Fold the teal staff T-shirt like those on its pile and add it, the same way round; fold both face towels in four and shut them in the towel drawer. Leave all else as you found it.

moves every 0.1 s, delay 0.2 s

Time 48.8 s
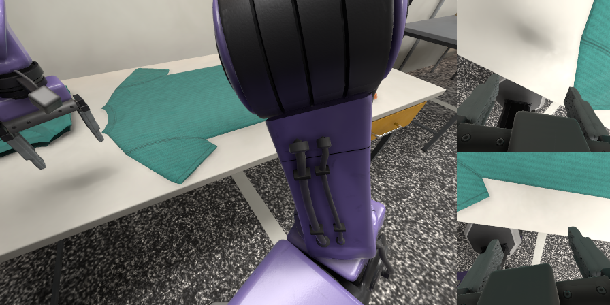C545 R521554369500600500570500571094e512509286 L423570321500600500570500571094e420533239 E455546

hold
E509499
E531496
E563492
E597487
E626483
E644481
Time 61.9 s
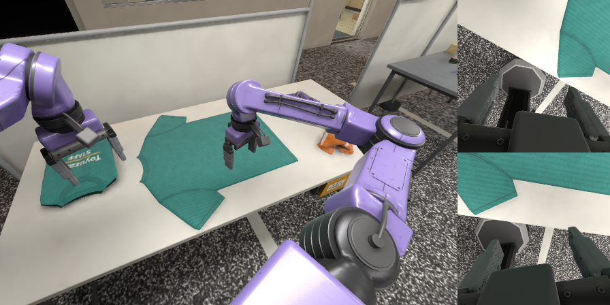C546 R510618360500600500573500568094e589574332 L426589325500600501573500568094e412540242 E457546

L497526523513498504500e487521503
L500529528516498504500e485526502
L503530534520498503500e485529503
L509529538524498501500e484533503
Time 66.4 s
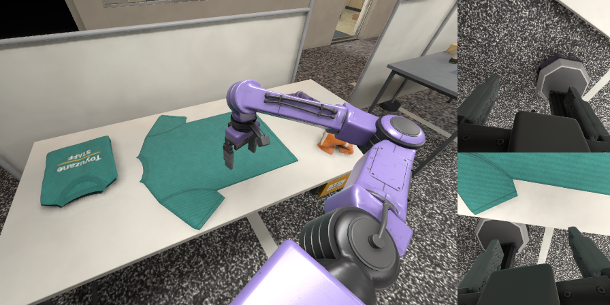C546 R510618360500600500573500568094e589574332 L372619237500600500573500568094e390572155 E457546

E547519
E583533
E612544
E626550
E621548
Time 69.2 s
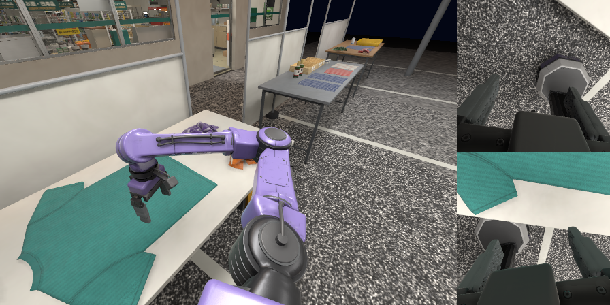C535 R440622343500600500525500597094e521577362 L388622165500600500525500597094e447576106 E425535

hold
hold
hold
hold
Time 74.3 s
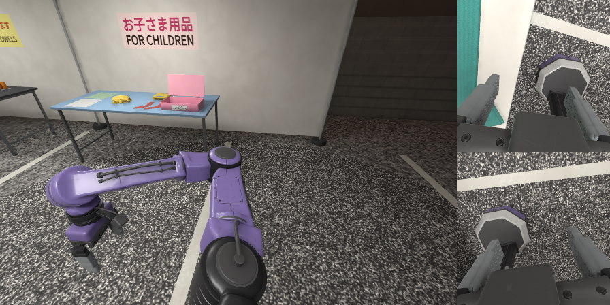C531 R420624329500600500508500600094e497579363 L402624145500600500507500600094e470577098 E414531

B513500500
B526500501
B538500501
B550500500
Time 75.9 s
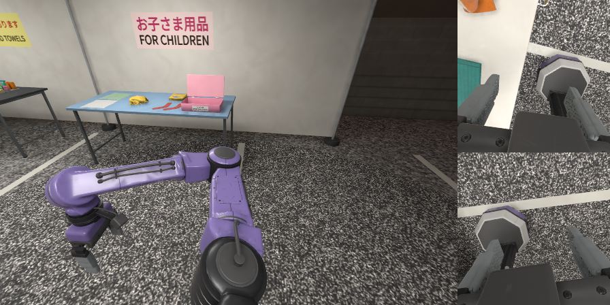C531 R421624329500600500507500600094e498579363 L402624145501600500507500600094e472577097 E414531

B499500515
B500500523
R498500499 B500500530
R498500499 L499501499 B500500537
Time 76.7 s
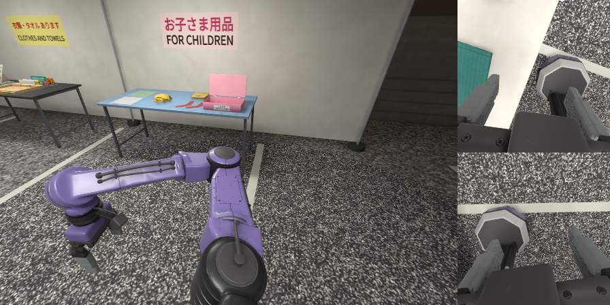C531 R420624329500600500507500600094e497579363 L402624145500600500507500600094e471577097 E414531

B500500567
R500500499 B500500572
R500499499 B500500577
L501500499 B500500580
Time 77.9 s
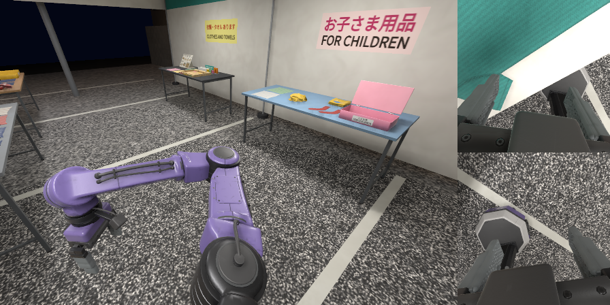C531 R420624329500600500507500600094e496579363 L402624145500600500507500600094e471577097 E414531

B500500586
B500500583
B500500580
B500500577
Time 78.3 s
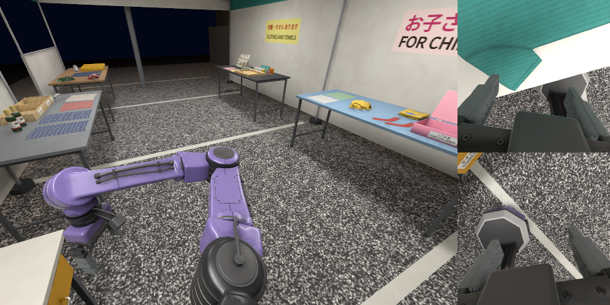C531 R420624329500600500507500600094e492579362 L402624144500600500506500600094e475577096 E414531

R501500501 B500500573
B500500567
L500500501 B500500561
B500500556
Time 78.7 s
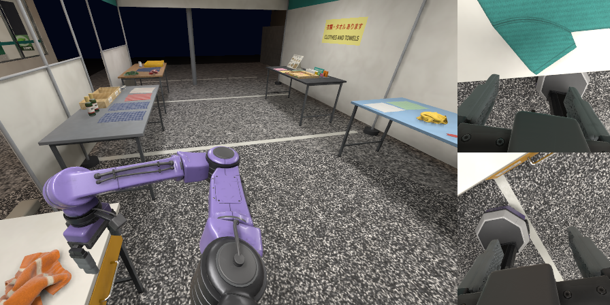C531 R420624329500600500507500600094e496579363 L402624145500600500506500600094e471577097 E414531

B500500550
B500500544
B500500537
R501500501 L500499501500501500500 B500500530
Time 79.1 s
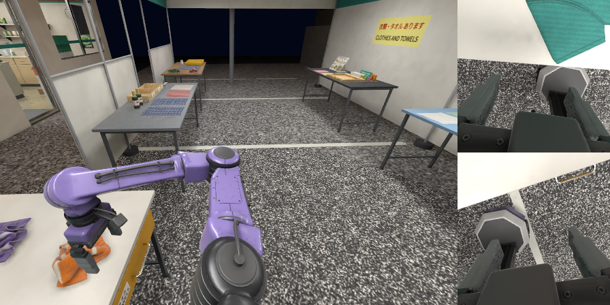C531 R420624329500600500507500600094e496579363 L402624145500600500506500600094e471577097 E414531

B500500522
B500500515
R501500501 L499500502
L499500501
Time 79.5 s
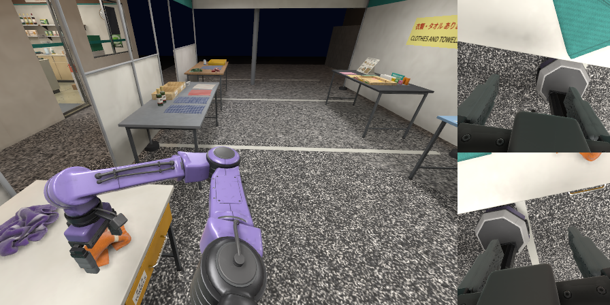C531 R420624329500600500507500600094e496579363 L402624145500600500507500600094e472577097 E414531

hold
hold
hold
hold
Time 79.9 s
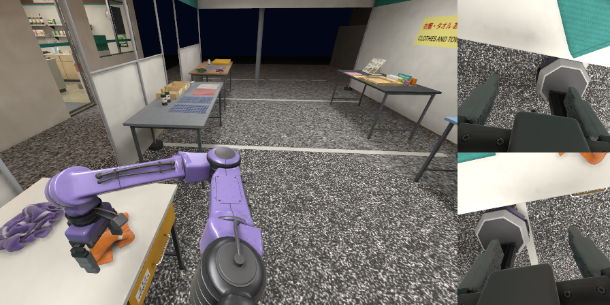C531 R420624329500600500507500600094e497579363 L402624145500600500507500600094e471577097 E414531

E509503
E530508
E560516
E593525
E622533
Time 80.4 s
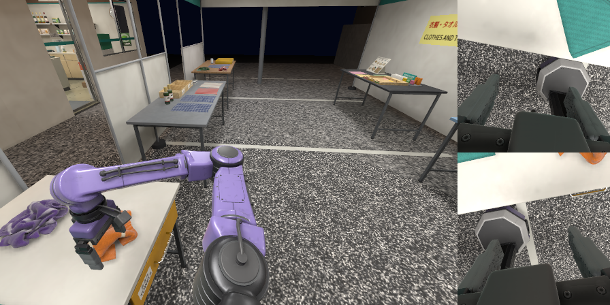C532 R423623332500600500510500599094e501579363 L399623148500600500510500599094e467577099 E416532

E645539
E660543
E666544
E662543
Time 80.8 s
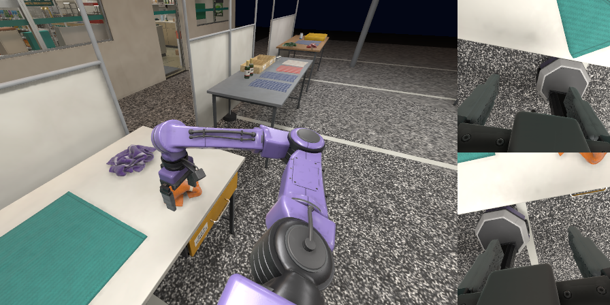C538 R475621356500600500551500586094e558576351 L375621200500600500552500586094e415574126 E441539

E649539
E627534
E597526
E562517
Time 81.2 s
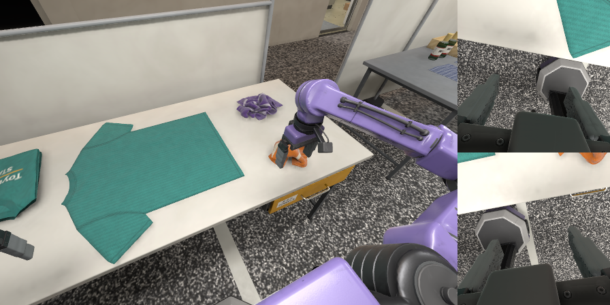C549 R559617346500600500594500535094e622573290 L384617287500600500594500535094e369571205 E480549

hold
hold
hold
hold
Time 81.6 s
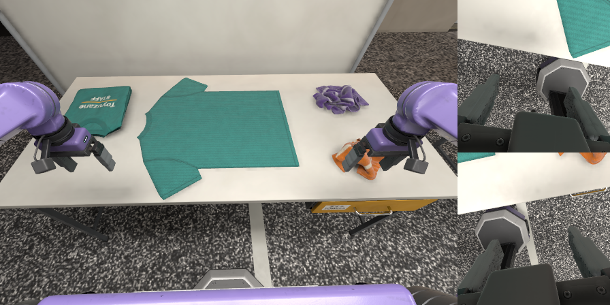C554 R594616322500600500600500502094e634571248 L409616324500600500600500502094e368569251 E499554

hold
hold
R491511512500500500494 L513511503500500500494
R483522525500500500489 L525522507500500500489
R475532536 L536532510
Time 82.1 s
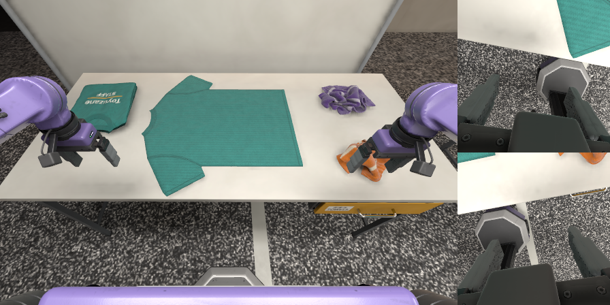C554 R595616320500600500600500500090e634571247 L410616325500600500600500500094e368569253 E500554

R473536540500500500494 L538536512500500500494
R473537540 L538536512
R474536537501500500495 L537536510500501500495
R475534534 L535534509
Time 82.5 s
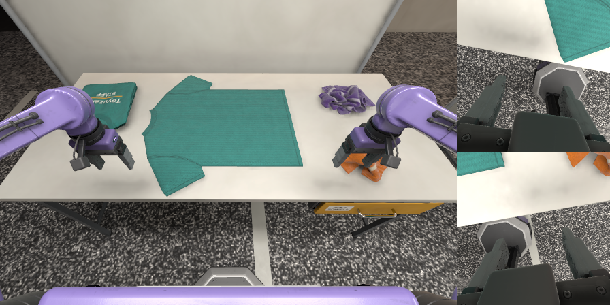C554 R587626332500600499600500500077e631569260 L422626328500600499600500500077e371569262 E500554

R476534533501501500494 L534534509500501500494
R478533532e481508537 L531533509e513508527
R479533530500501500495e480510534 L530532508501500499495e513511526
R481532528 L527531507
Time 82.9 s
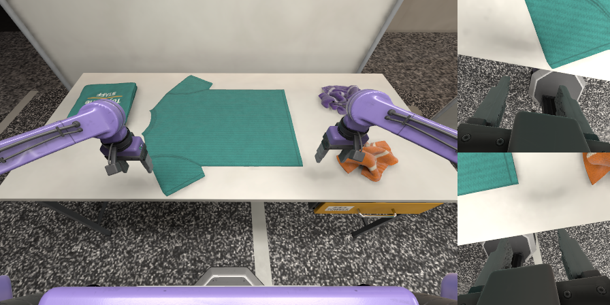C554 R581636341500600500600500500066e627569270 L431636331499600499600501499066e374569270 E500554

R482530525501500500494 L525530507501500499494
R483529523 L523530506
R485529521501500500495 L521529506500501500495
R487529518 L518529504
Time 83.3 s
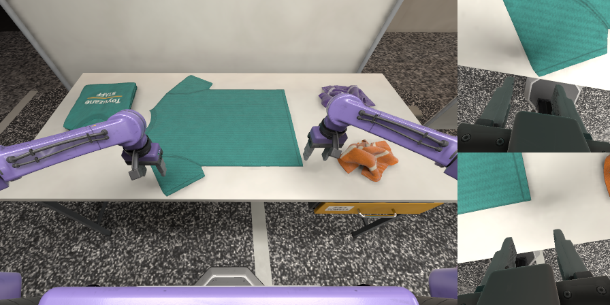C554 R575645350500600499600500499055e621572281 L440645334500600500600500499055e378572278 E500554

R489528516 L516527504
R491527513e485514515 L513527503501500500500
R492526512e487514512 L512526503e510513510
R492525510e487514511 L511525502e509514509
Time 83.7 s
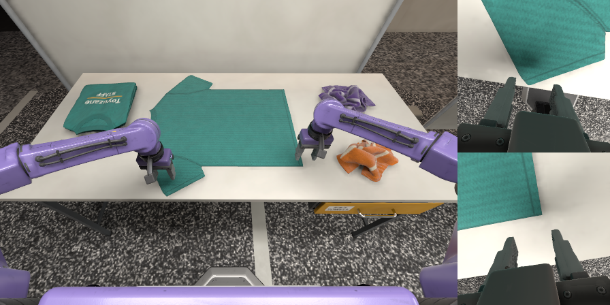C554 R571654355500600499600500499050e615575287 L445654335500600499600500499050e383575284 E500554

R493525510e487512511 L510524503
R494523509e489512508 L509523502
R495523508 L507523502
R496522506 L506522501
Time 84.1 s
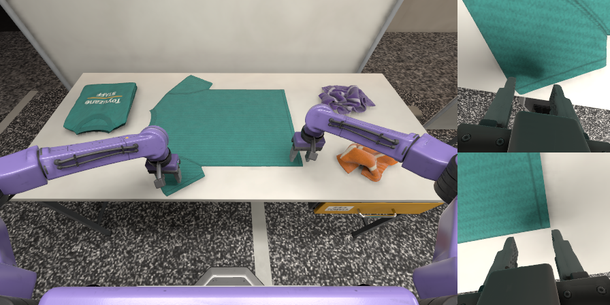C554 R568662359500600500600500499050e611579291 L449662336500600500600500499050e386579287 E500554

R497521504 L504521501
R498515502 L503515501
hold
hold
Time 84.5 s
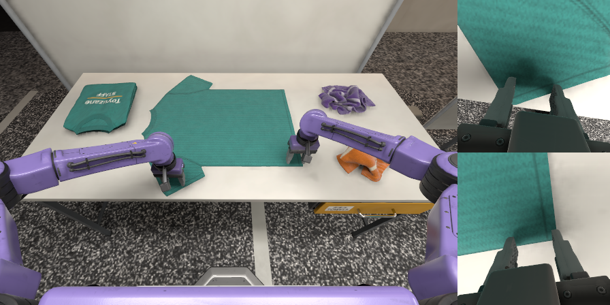C554 R567669361500600500600500499050e608583294 L451669336500600500600500499050e389582289 E500554

hold
hold
R500503500 L500503499
R500506500 L500506500
R500506500
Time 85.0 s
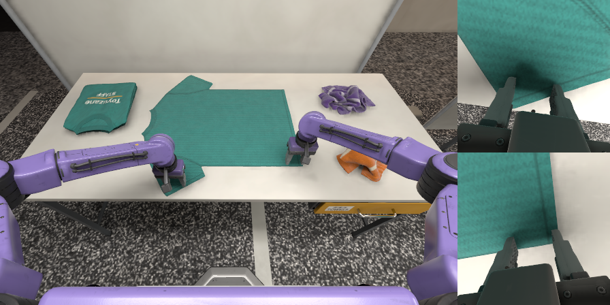C554 R567670361500600500600500499050e607584294 L451670337500600500600500499050e389583290 E500554

L500504500
hold
hold
hold
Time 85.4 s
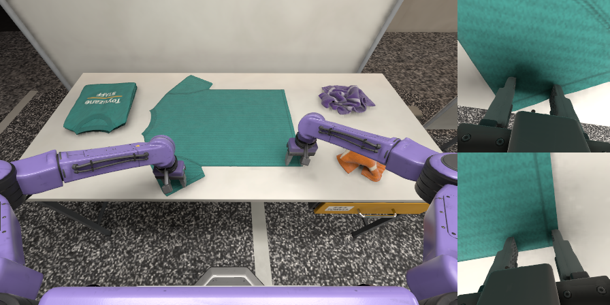C554 R567672361500600500600500499050e607584294 L451672337500600500600500499050e390583290 E500554

R500502500 L500502500
R500503500 L500503500
hold
hold
hold
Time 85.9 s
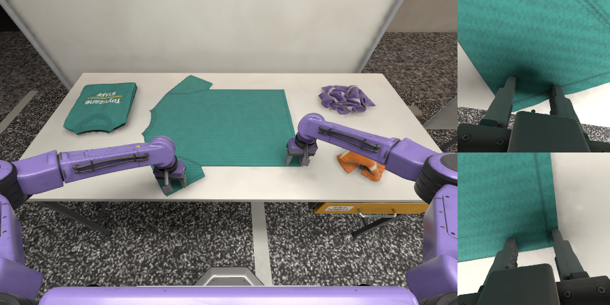C554 R567673361500600500600500499050e606584295 L451673337500600500600500499050e390584290 E500554

R498501500500500500494 L500502500500500500494
R497501500500500500490 L500501500500500500490
R496501500 L501501500
R496501500500500500493 L501501500499500500493
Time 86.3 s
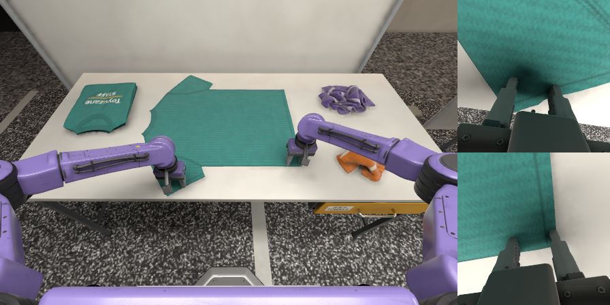C554 R567673361500600500600500499040e606584295 L451673337500600501600500499040e390584290 E500554

R495501500
R496501500499500500495 L501502500500500500495
R496501500 L502502500500500500500
R496501500500500500494 L502502500500500500494
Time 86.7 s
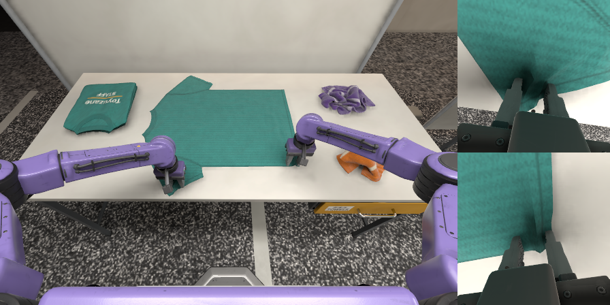C554 R566673361500600500600500499028e606584295 L451672337500600500600500499028e390584290 E500554

R495501501
R495501501500500501495 L501501500500500500495
R495501501 L501501500
R496501500500500500494 L501501500500500500494
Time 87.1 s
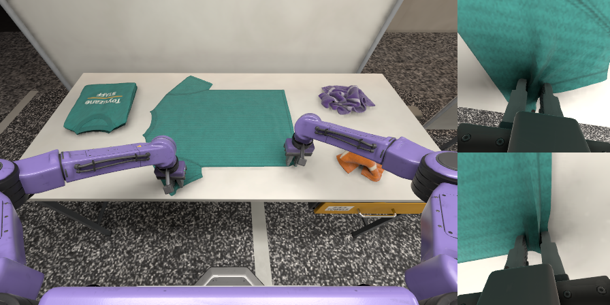C554 R565673361500600500600500499017e605584296 L452673337500600500600500499017e390584291 E500554

R496501500500500500500 L502502500
R495501500500500500494 L502502500500500500494
R495501500500500500494 L502502500500500500494
R494501500 L502502500
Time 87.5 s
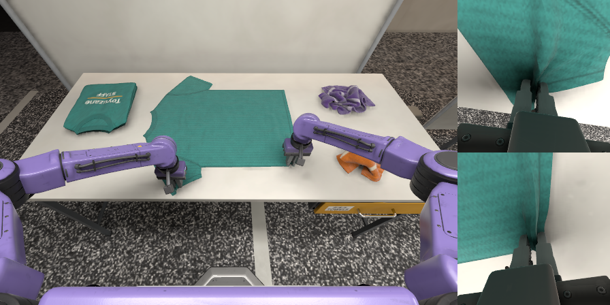C554 R563673361500600500600500499005e604584296 L452673337500600500600500499004e391584291 E500554

hold
hold
L501501500499500500490
hold
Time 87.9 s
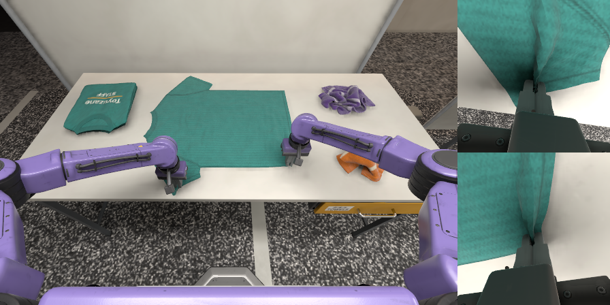C554 R562673361500600500600500499005e604584297 L453673337500600501600500499004e391584291 E500554

hold
L500502500500500500500
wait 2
R500497499 L500497499
R500493498e504499497 L500493497e496499497
R500488497e506497496 L500489496e495498496
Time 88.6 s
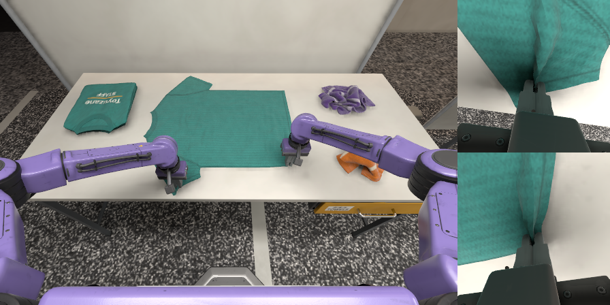C554 R562673361500600500600500499005e604584297 L453673337500600500600500499004e391584291 E500554

R500487497 L500487496
R500489497 L499489497
hold
hold
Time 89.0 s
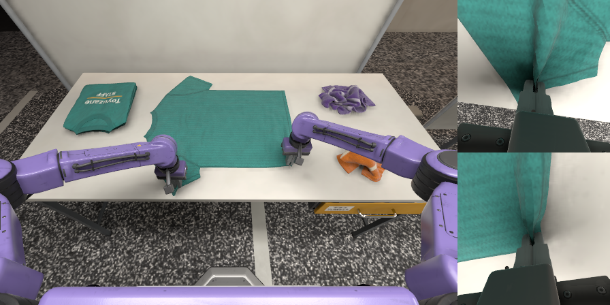C554 R562670360500600500600500499005e605583295 L453670335500600500600500499004e390583290 E500554

hold
hold
hold
hold
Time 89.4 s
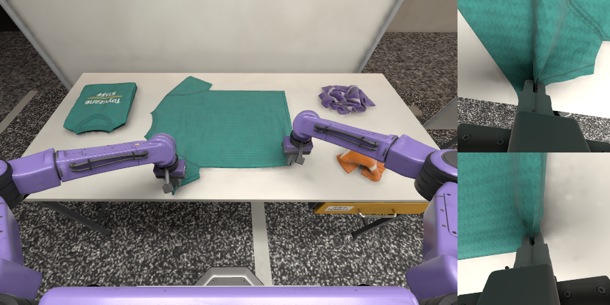C554 R562668360500600500600500499005e606583295 L453668335500600500600500499004e389582290 E500554

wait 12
R500500499 L500500499
R500500495 L500500495
R500500490 L500500490
R500499485 L500500485
R500499481 L499499481
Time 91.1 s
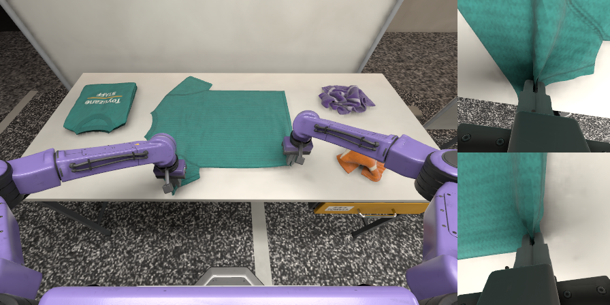C554 R562669359500600500600500499005e606582295 L453668335500600500600500499004e389582289 E500554

R500499478 L499499478
R499500475 L499500476
R499500473e514500487 L499500474
R499500471 L499500473e489500488
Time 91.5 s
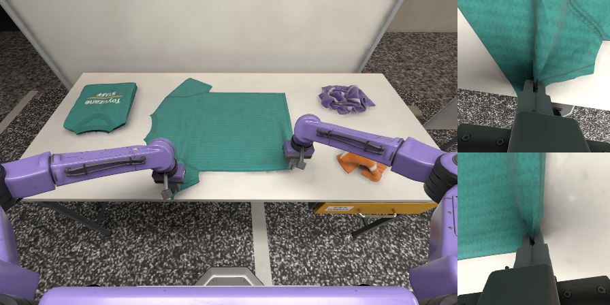C554 R562668354500600500600500499005e609582293 L453668330500600500600500499004e387582288 E500554

R500500470 L499500471e490502488
R500500469 L499500469e489504486
R500500468 L499500469e491502488
R500500468 L498500468
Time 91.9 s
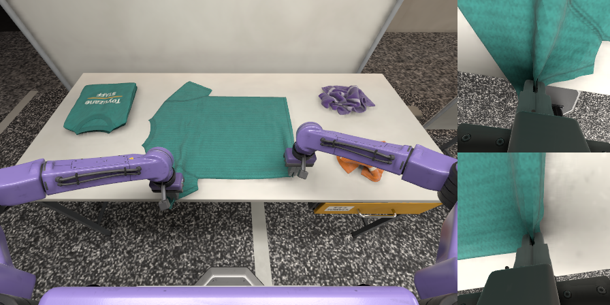C554 R561669346500600500600500499005e614581288 L452669322500600500600500499004e384582284 E500554

R500500468 L498500468
R499500468 L499500468
R499500468 L499500468
R500500467 L499500469
